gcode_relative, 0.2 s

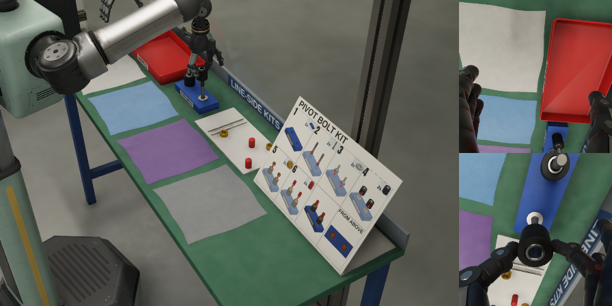R 619 -120 149, 0 0 -100, 99 16 1, 35, tips 0 -27 144, 23 78 145, 0 25 146, -23 78 145. L 597 302 220, -1 0 -100, 98 -20 -1, 126, tips 0 76 145, 23 -74 147, 0 -74 147, -23 -74 147. Base. Camera -494 -1448 1224, 52 56 -64, 73 -68 0

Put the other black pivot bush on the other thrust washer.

T1 G91 G1 X0.1 Y-0.8 Z-1.7 A0.0 B0.0 C0.0 S20.1
